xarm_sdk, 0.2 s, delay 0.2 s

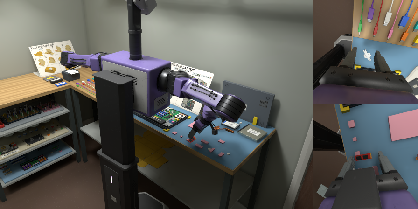R 250 -260 45, 5 45 -89, 99 -12 0, 72. L 291 380 83, -1 1 -100, 99 -10 -1, 52. Base. Camera -841 -836 840, 70 55 -45, 62 -78 1
right.set_servo_cartesian([249.9, -259.6, 45.1, 180.0, -26.9, 83.3])
right.set_gripper_position(651)
left.set_servo_cartesian([290.8, 380.1, 82.5, -179.7, -0.3, 84.2])
left.set_gripper_position(474)
base.move(0.0, 0.0, 0.0)

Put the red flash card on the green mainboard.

right.set_servo_cartesian([238.7, -255.4, 25.1, 180.3, -21.0, 82.2])
left.set_servo_cartesian([290.5, 380.2, 82.5, -179.7, -0.3, 84.3])
